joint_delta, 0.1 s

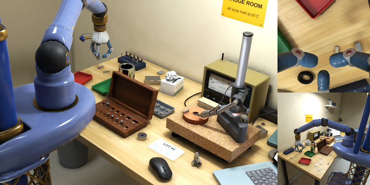R joints -40 66 -12 54 13 61 -7, 571 352 100, 0 0 -100, 82 58 0, 19, tips 0 -18 133, 15 9 133, -15 9 132. Torso joints 572. Base. Camera -644 -1075 942, 63 60 -48, 70 -71 3

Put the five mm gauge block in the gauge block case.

R500500500499500501501501t500500500i500500500m501500500 B527508500
